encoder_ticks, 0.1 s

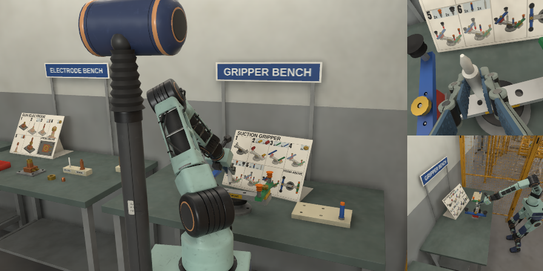R joints -40 43 -41 103 141 4 73, 726 31 1031, 74 -18 -65, -25 -97 -2, 18. Torso joints 404. Base. Camera -766 -162 1581, 95 19 -25, 19 -98 -3
1592,2540,1579,3217,3657,2095,2883,18,404,0,0,2048

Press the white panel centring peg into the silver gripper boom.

1594,2549,1587,3206,3657,2089,2885,0,404,0,0,2048
